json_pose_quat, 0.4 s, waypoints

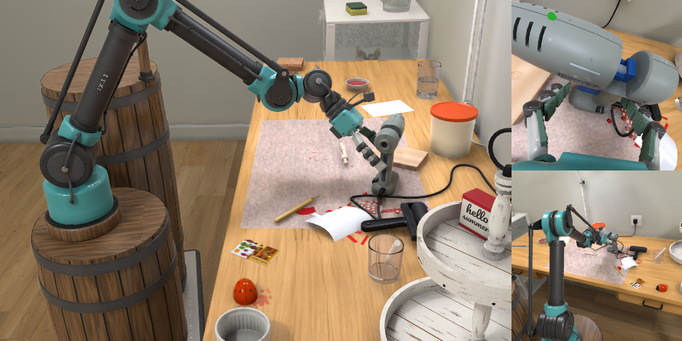R 334 748 70, 47 59 -66, 86 -48 18, 97. Camera 1540 304 733, -88 9 -47, 12 99 -5
{"arm": {"position": [0.334, 0.748, 0.070], "rotation": [0.134, -0.766, -0.493, -0.391], "gripper": 0.097}}

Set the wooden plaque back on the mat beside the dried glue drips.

{"arm": {"position": [0.302, 0.719, 0.102], "rotation": [0.121, -0.806, -0.475, -0.332], "gripper": 0.100}}
